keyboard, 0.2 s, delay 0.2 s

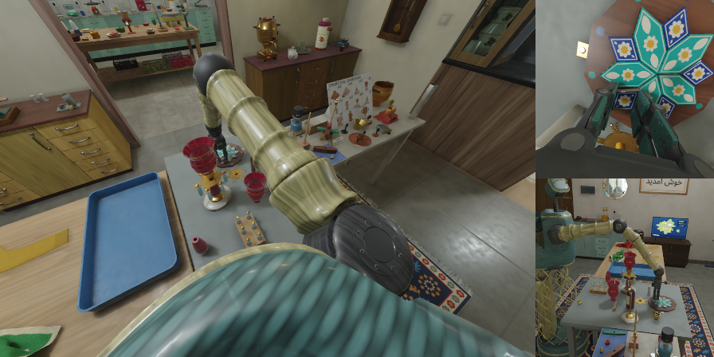R -289 766 835, 0 100 0, 87 0 50, 32. Base. Head -48 49. Camera 816, 0 76 65, 100 0 0

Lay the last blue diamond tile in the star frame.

> f3 x10
